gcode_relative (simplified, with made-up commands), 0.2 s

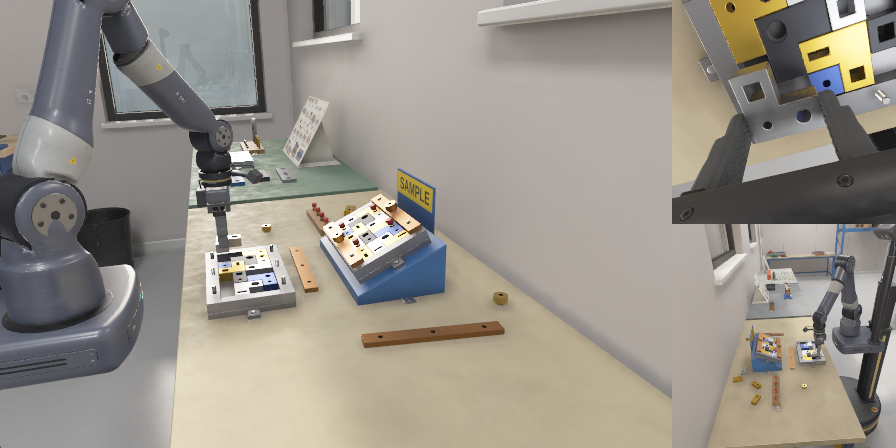R 339 228 83, 0 0 -100, -4 -100 0, 55. Base. Camera 332 -841 457, 23 92 -32, 97 -25 -3

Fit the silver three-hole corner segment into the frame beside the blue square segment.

G91 G1 X-2.9 Y4.1 Z-13.1 A-0.3 B-0.2 C1.5 S45.2
